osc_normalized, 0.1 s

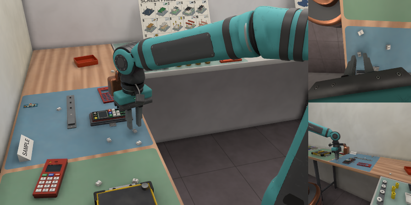R 473 -208 853, 0 0 -100, 75 66 0, 21. Camera 267 543 1372, 16 -86 -49, -98 -18 0

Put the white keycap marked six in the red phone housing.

[-0.002, -0.002, -0.027, 0.000, 0.000, 0.000, 0.61]
